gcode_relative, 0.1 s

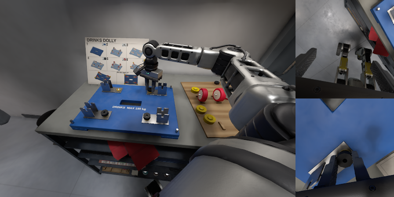R 479 -313 924, 0 0 -100, 93 36 0, 29. L 359 179 1108, 0 0 -100, 0 -100 0, 110. Base. Head -34 42. Camera 109 -47 1257, 62 -42 -67, -56 -83 0

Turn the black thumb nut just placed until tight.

T1 G91 G1 X0.5 Y0.4 Z-0.1 A-0.4 B0.2 C-11.9 S0.0
